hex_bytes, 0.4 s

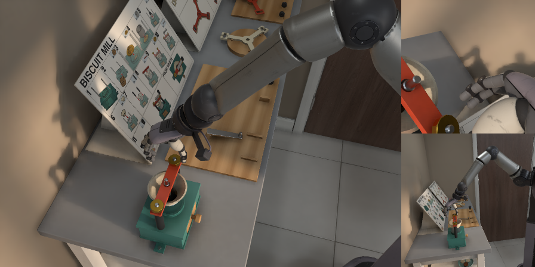R -83 728 501, 0 100 1, -99 0 12, 56, tips 15 -1 104, 20 68 105, 5 68 105, -9 34 55. Base. Camera 893, 0 79 61, 100 1 0

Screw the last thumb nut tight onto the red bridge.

8236F08017FE8036897FA7F984F7FD8008008008008008008008008007FF7FC7FD
